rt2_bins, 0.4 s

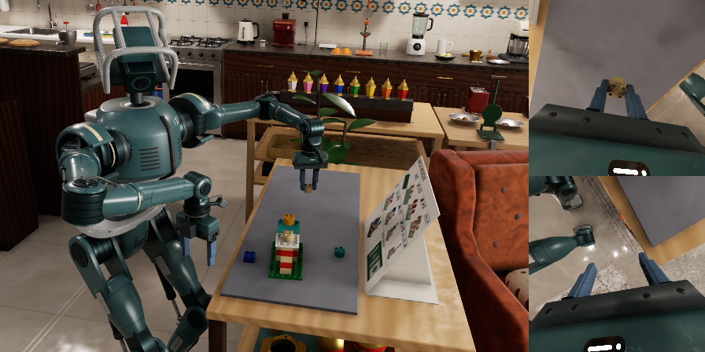R 354 -129 86, 0 0 -100, 100 0 0, 75. L 419 382 122, 0 0 -100, -76 -65 0, 30. Base. Camera 1086 -1015 811, -48 79 -39, 85 53 3

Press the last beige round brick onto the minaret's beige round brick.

0 128 128 128 128 128 128 82 151 58 149 128 129 122 208 128 128 128
